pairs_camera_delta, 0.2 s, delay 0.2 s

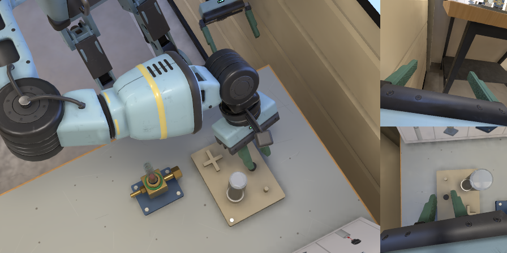R 127 56 888, 30 65 70, -79 58 -21, 32. L 119 -226 1228, 37 92 -8, -93 37 -8, 110. Camera 1789, -3 -38 -92

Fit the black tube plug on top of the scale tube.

R: position x=+2 y=+13 z=+35 rotation rx=+0.0 ry=+0.6 rz=+0.9 | L: position x=+0 y=+0 z=+1
